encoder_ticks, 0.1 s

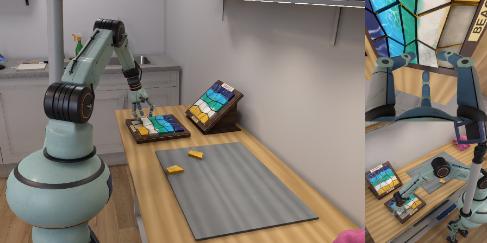R joints -64 53 76 -24 43 -76, 312 560 54, 23 2 -97, -90 39 -20, 51, tips 0 -34 146, 30 16 146, -29 16 146. Torso joints 312. Base. Camera 49 -1074 654, 26 90 -36, 96 -27 1
1316,2656,2915,1780,2541,1178,51,0,-34,146,30,16,146,-29,16,146,312,0,0,2048

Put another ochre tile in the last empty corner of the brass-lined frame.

1320,2622,2947,1784,2544,1188,51,0,-33,147,30,16,146,-29,16,146,312,0,0,2048
